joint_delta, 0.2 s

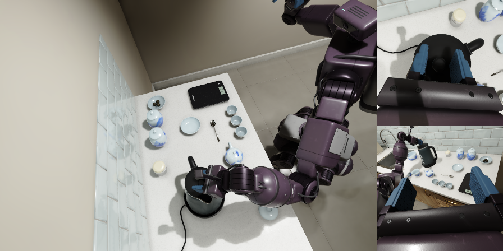R joints 68 38 -4 139 -99 67 28, 419 -41 459, 24 96 -10, 97 -25 -5, 94. L joints -2 57 67 97 -117 86 -13, 385 783 251, 76 24 -61, 30 -95 0, 40. Torso joints 223. Camera 209 951 981, 39 -40 -83, -84 -53 -13

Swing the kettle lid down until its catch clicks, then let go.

R499500501501501500500500 L497512509503507512509540
